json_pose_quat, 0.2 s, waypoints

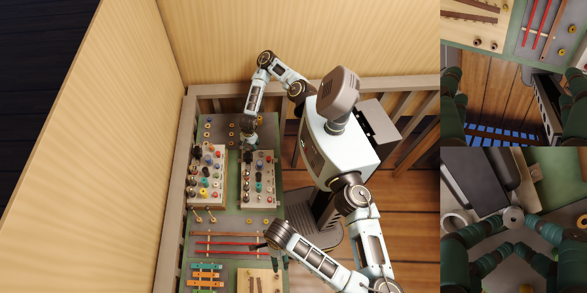R 296 -268 892, 0 0 -100, 78 -62 0, 21, tips 18 -18 130, 19 19 131, -19 7 127, -19 -7 127. L 340 299 1119, 0 0 -100, 0 -100 0, 112, tips 19 66 131, 19 -66 131, -19 -66 131, -19 66 131. Base. Camera 447 482 2176, 0 -53 -85, -97 19 -12
{"right": {"position": [0.296, -0.268, 0.892], "rotation": [0.002, -0.901, -0.434, 0.000], "gripper": 0.021, "thumb": [0.018, -0.018, 0.130], "index": [0.019, 0.019, 0.131], "middle": [-0.019, 0.007, 0.127], "ring": [-0.019, -0.007, 0.127]}, "left": {"position": [0.340, 0.299, 1.119], "rotation": [0.001, -1.000, 0.000, 0.001], "gripper": 0.112, "thumb": [0.019, 0.066, 0.131], "index": [0.019, -0.066, 0.131], "middle": [-0.019, -0.066, 0.131], "ring": [-0.019, 0.066, 0.131]}, "base": [0.000, 0.000, 0.000]}

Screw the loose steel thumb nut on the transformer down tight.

{"right": {"position": [0.303, -0.269, 0.893], "rotation": [-0.002, -0.817, -0.577, -0.001], "gripper": 0.031, "thumb": [0.019, -0.024, 0.130], "index": [0.019, 0.025, 0.131], "middle": [-0.019, 0.019, 0.129], "ring": [-0.019, -0.019, 0.129]}, "left": {"position": [0.340, 0.299, 1.120], "rotation": [0.001, -1.000, 0.000, 0.000]}}
